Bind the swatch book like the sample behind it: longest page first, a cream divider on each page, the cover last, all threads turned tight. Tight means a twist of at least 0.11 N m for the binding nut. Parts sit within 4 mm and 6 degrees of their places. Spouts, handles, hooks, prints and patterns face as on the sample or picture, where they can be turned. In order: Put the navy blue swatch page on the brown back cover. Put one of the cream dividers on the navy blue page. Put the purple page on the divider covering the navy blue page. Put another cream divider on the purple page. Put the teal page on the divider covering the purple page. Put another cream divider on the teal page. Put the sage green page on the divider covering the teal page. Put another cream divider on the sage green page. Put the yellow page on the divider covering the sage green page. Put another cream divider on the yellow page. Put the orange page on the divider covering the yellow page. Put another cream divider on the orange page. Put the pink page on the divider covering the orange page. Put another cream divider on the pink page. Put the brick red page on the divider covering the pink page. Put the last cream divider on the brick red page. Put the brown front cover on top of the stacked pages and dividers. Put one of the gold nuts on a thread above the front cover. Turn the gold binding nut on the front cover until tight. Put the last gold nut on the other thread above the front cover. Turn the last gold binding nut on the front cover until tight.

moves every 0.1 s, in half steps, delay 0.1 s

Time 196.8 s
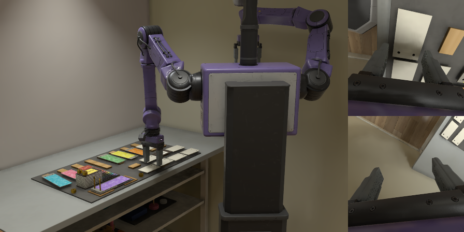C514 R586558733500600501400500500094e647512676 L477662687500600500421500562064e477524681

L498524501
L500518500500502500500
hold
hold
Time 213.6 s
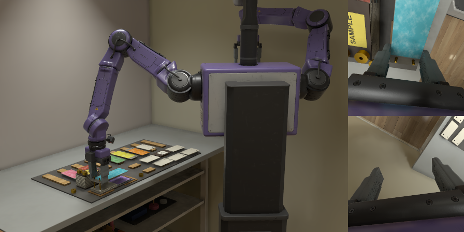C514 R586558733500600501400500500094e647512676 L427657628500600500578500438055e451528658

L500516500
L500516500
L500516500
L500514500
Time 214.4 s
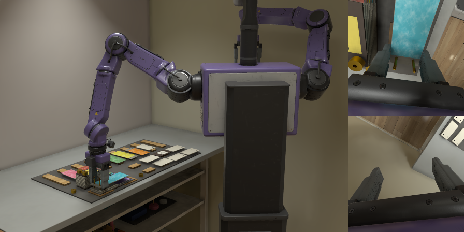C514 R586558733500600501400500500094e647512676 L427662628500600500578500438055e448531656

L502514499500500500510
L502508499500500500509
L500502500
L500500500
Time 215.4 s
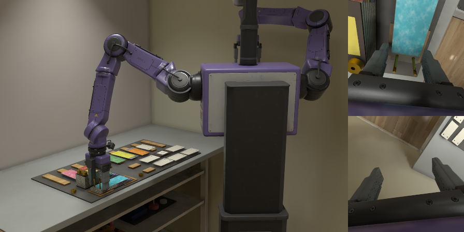C514 R586558733500600501400500500094e647512676 L427663628500600500578500438064e447532656

L504422503500498500500
L507430506500494500500
L514452516500482500500
L522474529500466500500
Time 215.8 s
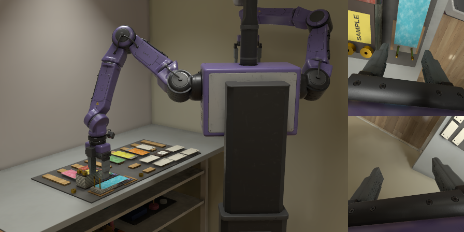C514 R586558733500600501400500500094e647512676 L428651628500600500579500439064e455525660

L538490548499444498500e538484535
L550496565499426498500e545484539
L563498579500412500500e553482542
L571500586500402500500e557478537
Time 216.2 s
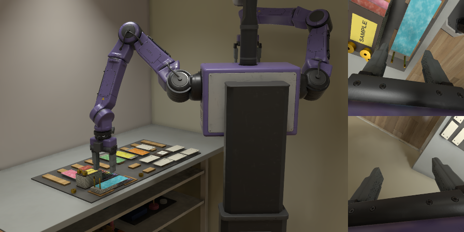C514 R586558733500600501400500500094e647512676 L433649636500600500594500465064e461521665

L575502589500398500500e560480534
L575504591502396499500e558482530
L574506591502394499500
L574510591502394499500
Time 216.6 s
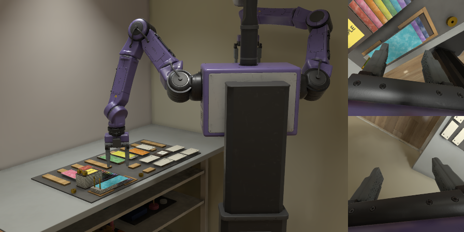C514 R586558733500600501400500500094e647512676 L445649650500600500598500518064e470518671

L574514591500394500500
L574516591500394500500
L574518591500394500500
L575520593502394499500
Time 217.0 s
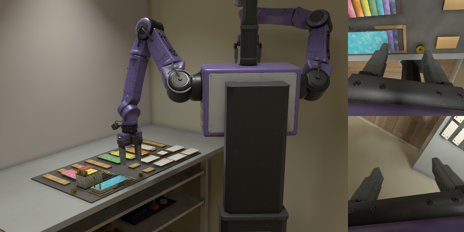C514 R586558733500600501400500500094e647512676 L456652664500600499573501569064e477516674

L575520593502394499500
L573520590502398499500
L562516575502414499500
L549512559500432500500
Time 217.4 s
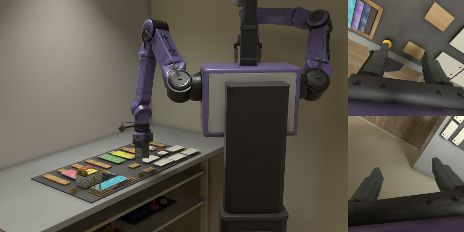C514 R586558733500600501400500500094e647512676 L467655678500600500525500597064e483517678

L536508545500448500500
L531508538500456500500e561514531
L529510537504458500500e479502497
L519508542508462503500e383500449
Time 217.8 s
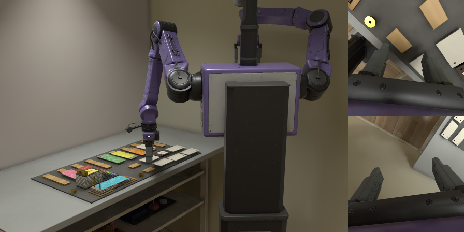C514 R586558733500600501400500500094e647512676 L473656685500600500499500600064e491519683

L520506533502466499500
L522502523498470496500
L525502515495472494500
L524502518496472497500
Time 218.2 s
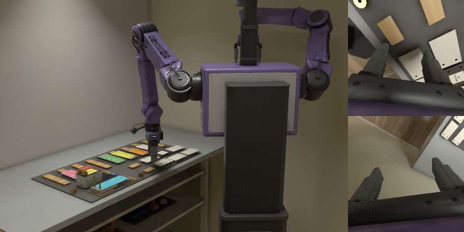C514 R586558733500600501400500500094e647512676 L476658691499600502479498598064e472520675

L524504524498472501500
L524504524498472501500
L525506530500466500500
L535510546500448500500e537512536
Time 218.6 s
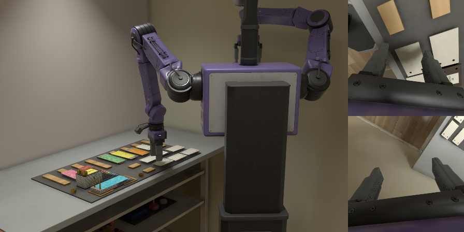C514 R587558733500600501400500500094e647512676 L480658694500600500464500593064e471522675

L546516560502430499500e561516551
L553516566500426500500e573516556
L549516559500436500500e566516546
L537512540500454500500e548512533
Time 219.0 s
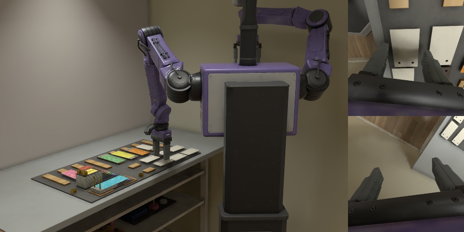C514 R586558733500600501400500500094e647512676 L487660703500600500433500574064e478524682

L522508523502472499500e531508519
L510504511e516504510
Le506502504
hold
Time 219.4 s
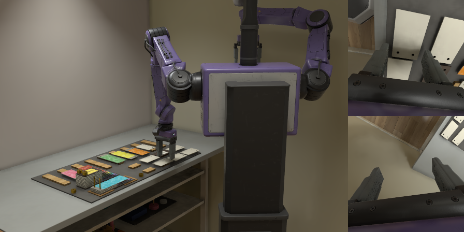C514 R586558733500600501400500500094e647512676 L491662707500600500422500563064e485526686

hold
hold
hold
L499506498
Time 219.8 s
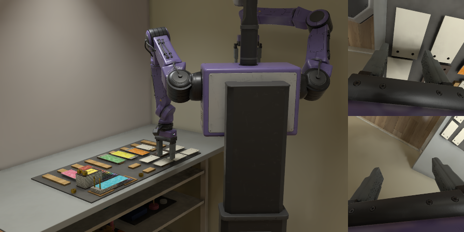C514 R586558733500600501400500500094e647512676 L491662707500600500422500563064e485526686

L499512498
L499522498e512518516
L500528500e516522521
L500526500e517520518
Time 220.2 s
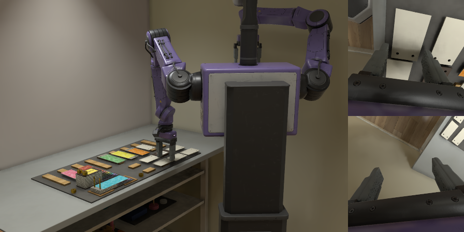C514 R586558733500600501400500500094e647512676 L491664707500600500422500563064e485527687

Le512514512
L500508500
hold
hold
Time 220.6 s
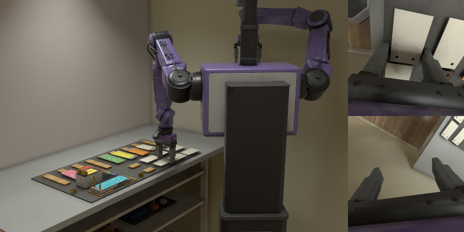C514 R586558733500600501400500500094e647512676 L491666707500600500422500563064e487529689

L500500500500500500484
hold
hold
hold
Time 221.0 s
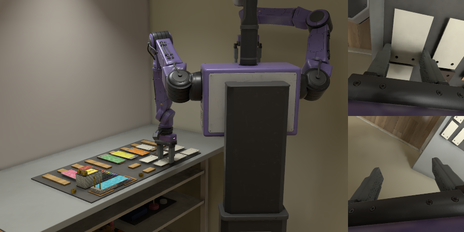C514 R586558733500600501400500500094e647512676 L491667707500600500422500563055e488530690

hold
L500500500500500500492
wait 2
L500494500
L499486498
L499474498
L496468495500504500500
L489472485500516500500
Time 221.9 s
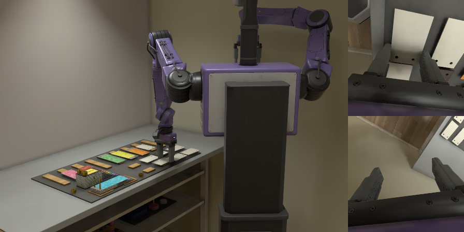C514 R586558733500600501400500500094e647512676 L491665707500600500422500563055e487528689

L478480471500532500500
L465490453500552500500
L451496437500570500500
L440500424498586501500
